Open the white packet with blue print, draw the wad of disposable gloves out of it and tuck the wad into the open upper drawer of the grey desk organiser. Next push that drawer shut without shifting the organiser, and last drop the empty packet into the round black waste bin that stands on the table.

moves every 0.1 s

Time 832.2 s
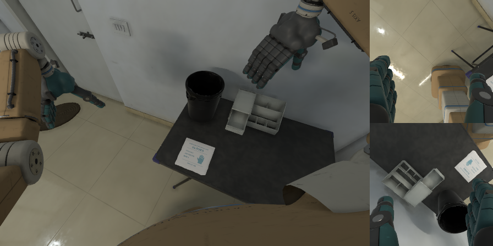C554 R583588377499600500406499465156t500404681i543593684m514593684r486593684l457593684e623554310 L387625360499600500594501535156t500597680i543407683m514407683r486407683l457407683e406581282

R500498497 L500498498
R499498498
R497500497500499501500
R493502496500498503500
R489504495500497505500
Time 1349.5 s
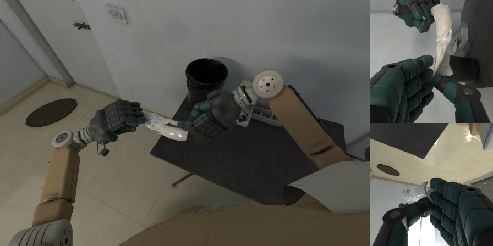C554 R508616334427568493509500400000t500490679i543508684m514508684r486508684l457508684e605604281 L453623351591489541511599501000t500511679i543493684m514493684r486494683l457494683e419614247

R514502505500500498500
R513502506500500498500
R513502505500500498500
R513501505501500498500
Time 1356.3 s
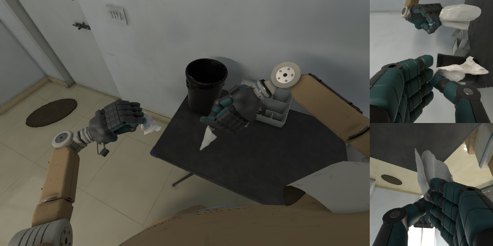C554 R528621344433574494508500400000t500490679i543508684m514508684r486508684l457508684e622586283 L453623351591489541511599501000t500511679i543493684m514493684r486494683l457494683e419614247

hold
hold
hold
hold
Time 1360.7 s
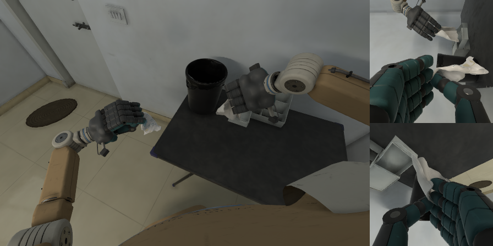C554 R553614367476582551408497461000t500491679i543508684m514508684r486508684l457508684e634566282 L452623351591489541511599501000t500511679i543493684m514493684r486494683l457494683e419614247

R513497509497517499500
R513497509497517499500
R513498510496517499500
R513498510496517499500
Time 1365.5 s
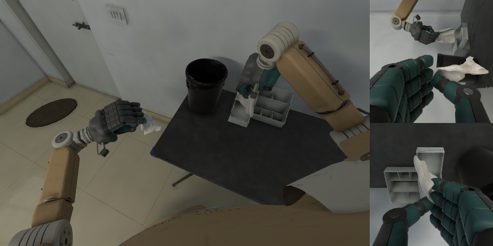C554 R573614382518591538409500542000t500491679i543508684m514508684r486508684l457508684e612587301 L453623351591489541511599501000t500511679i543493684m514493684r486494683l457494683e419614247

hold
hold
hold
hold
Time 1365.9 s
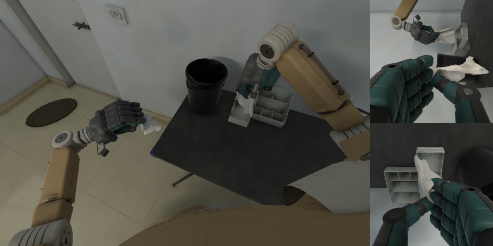C554 R573614382518591538409500542000t500491679i543508684m514508684r486508684l457508684e612587301 L453623351591489541511599501000t500511679i543493684m514493684r486494683l457494683e419614247

hold
hold
hold
hold
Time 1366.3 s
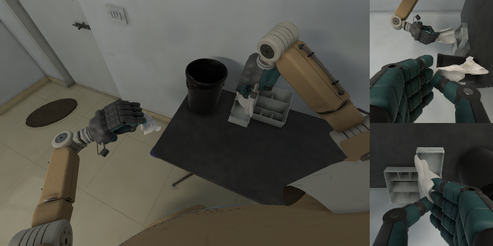C554 R573614382518591538409500542000t500491679i543508684m514508684r486508684l457508684e612587301 L453623351591489541511599501000t500511679i543493684m514493684r486494683l457494683e419614247

hold
hold
hold
hold
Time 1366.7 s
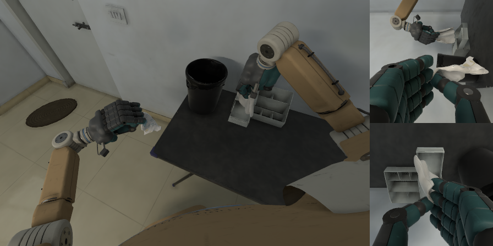C554 R573614382518591538409500542000t500491679i543508684m514508684r486508684l457508684e612587301 L453623351591489541511599501000t500511679i543493684m514493684r486494683l457494683e419614247

hold
hold
hold
hold
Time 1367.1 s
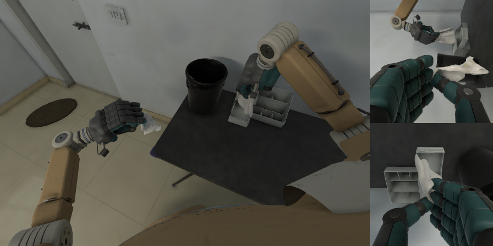C554 R573614382518591538409500542000t500491679i543508684m514508684r486508684l457508684e612587301 L453623351591489541511599501000t500511679i543493684m514493684r486494683l457494683e419614247

hold
hold
hold
hold
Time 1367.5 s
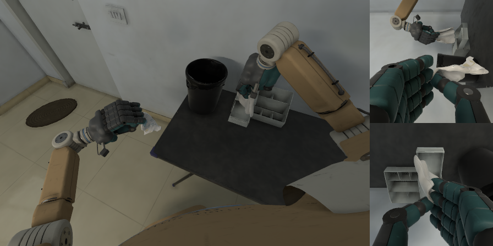C554 R573614382518591538409500542000t500491679i543508684m514508684r486508684l457508684e612587301 L453623351591489541511599501000t500511679i543493684m514493684r486494683l457494683e419614247

hold
hold
hold
hold
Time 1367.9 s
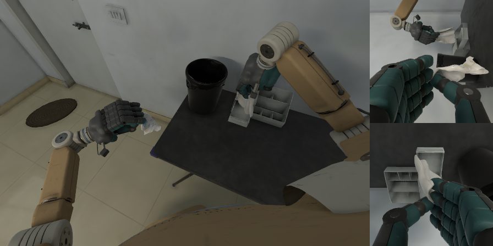C554 R573614382518591538409500542000t500491679i543508684m514508684r486508684l457508684e612587301 L453623351591489541511599501000t500511679i543493684m514493684r486494683l457494683e419614247

hold
hold
hold
hold
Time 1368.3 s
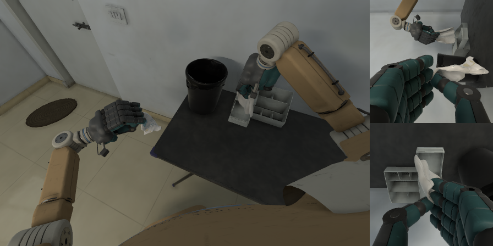C554 R573614382518591538409500542000t500491679i543508684m514508684r486508684l457508684e612587301 L453623351591489541511599501000t500511679i543493684m514493684r486494683l457494683e419614247

hold
hold
hold
hold
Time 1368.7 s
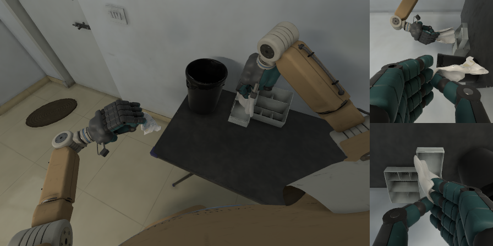C554 R573614382518591538409500542000t500491679i543508684m514508684r486508684l457508684e612587301 L453623351591489541511599501000t500511679i543493684m514493684r486494683l457494683e419614247

hold
hold
hold
hold
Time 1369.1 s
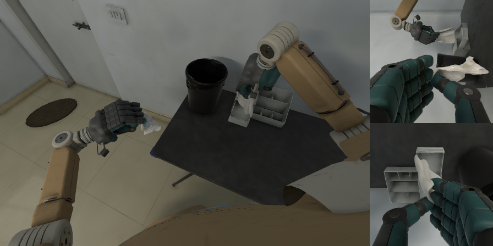C554 R573614382518591538409500542000t500491679i543508684m514508684r486508684l457508684e612587301 L453623351591489541511599501000t500511679i543493684m514493684r486494683l457494683e419614247

hold
hold
hold
hold
hold
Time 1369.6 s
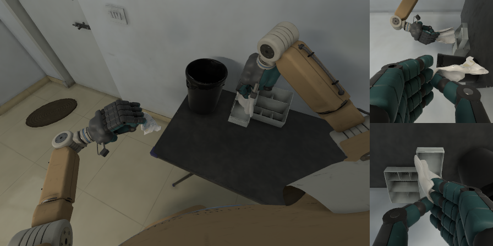C554 R573614382518591538409500542000t500491679i543508684m514508684r486508684l457508684e612587301 L453623351591489541511599501000t500511679i543493684m514493684r486494683l457494683e419614247

hold
hold
hold
hold
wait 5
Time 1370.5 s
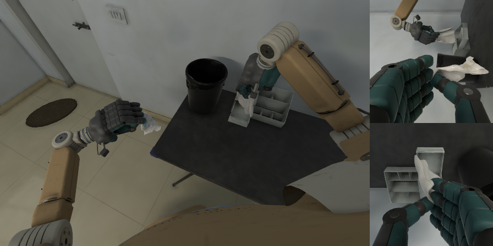C554 R573614382518591538409500542000t500491679i543508684m514508684r486508684l457508684e612587301 L453623351591489541511599501000t500511679i543493684m514493684r486494683l457494683e419614247

hold
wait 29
R501499501500503500500
R501501504500506500500
R501502506500506500500
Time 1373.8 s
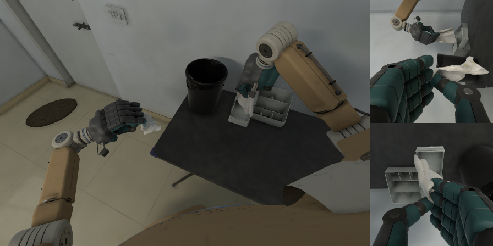C554 R573614384519591537411500546000t500491679i543508684m514508684r486508684l457508684e609588302 L453623351591489541511599501000t500511679i543493684m514493684r486494683l457494683e419614247

R501502505501506500500
R502501505501506500500
R502501505500506500500
R501502505500506499500
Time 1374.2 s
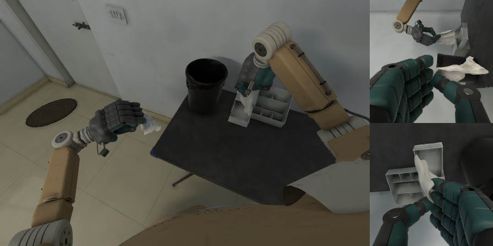C554 R574616386522591535415500553000t500491679i543508684m514508684r486508684l457508684e606590304 L453623351591489541511599501000t500511679i543493684m514493684r486494683l457494683e419614246

R501502505501506499500
R501502505501506500500
R502501505500506500500
R501500502
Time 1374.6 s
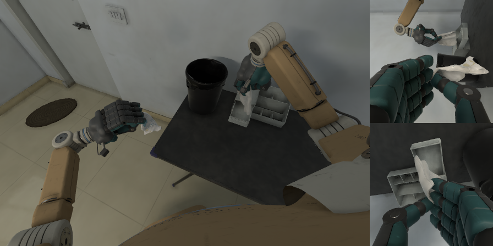C554 R575618389526591533421501561000t500491679i543508684m514508684r486508684l457508684e601592306 L453623351591489541511599501000t500511679i543493684m514493684r486494683l457494683e419614246

hold
hold
hold
hold
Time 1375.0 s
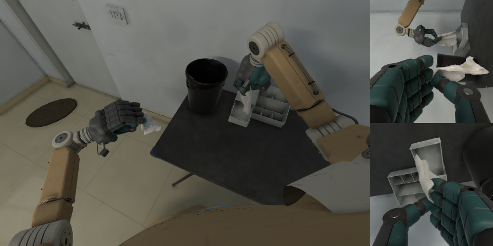C554 R575618389526591533421501561000t500491679i543508684m514508684r486508684l457508684e601593306 L453623351591489541511599501000t500511679i543493684m514493684r486494683l457494683e419614246

hold
hold
R500497499
hold
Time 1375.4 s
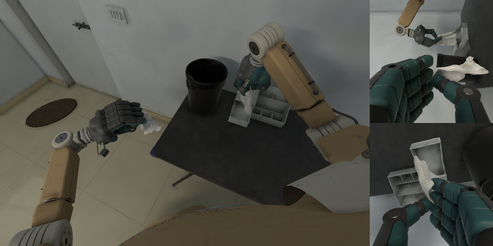C554 R575618389526591533421501561000t500491679i543508684m514508684r486508684l457508684e601592306 L453623351591489541511599501000t500511679i543493684m514493684r486494683l457494683e419614246

hold
hold
hold
hold
